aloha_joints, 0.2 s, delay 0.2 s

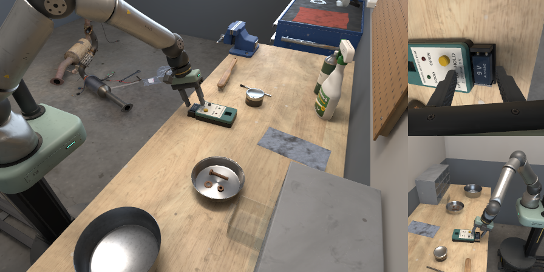R joints -35 40 25 93 -46 45 -9, 458 450 926, 34 2 -94, -94 -6 -34, 55. Torso joints 516. Camera 830 -245 1484, -32 66 -68, 90 44 0
[-0.612, 0.707, 0.435, 1.619, -0.811, 0.791, -0.150, 0.50, 0.516]

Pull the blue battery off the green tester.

[-0.624, 0.744, 0.416, 1.615, -0.830, 0.761, -0.131, 0.50, 0.515]
